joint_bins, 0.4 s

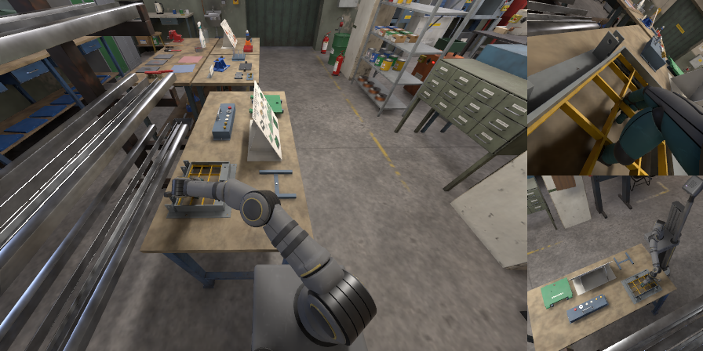R joints -34 75 46 49 91 -61 -92, 500 460 12, 4 4 -100, 100 0 4, 47, tips 13 10 103, 18 73 104, 3 65 104. Torso joints 588. Base. Head 0 49. Camera 18 160 678, 66 0 -75, 0 -100 0

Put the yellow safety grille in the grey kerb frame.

128 128 128 128 128 128 128 211 128 116 129 128 138 128 128 141 129 128 128 128 128 128 128
